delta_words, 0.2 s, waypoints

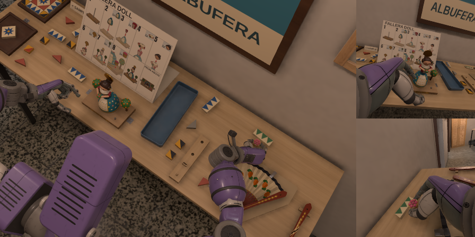R 383 1329 574, 32 65 70, 91 0 -41, 13, tips 15 25 124, 16 63 125, 6 44 68, -10 41 60. L -305 1231 679, 66 71 -25, -36 0 -93, 35, tips 15 -12 124, 15 -81 125, 6 -44 74, -10 -40 66. Base. Camera 1383, 5 89 45, 100 -6 0

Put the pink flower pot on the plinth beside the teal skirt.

R left 48 up 3 away 9 ccw 4 close 13t500506499i501496499m500500500r500500500 L right 0 open 1t500500500i500500500m500500500r500500499 B500500500
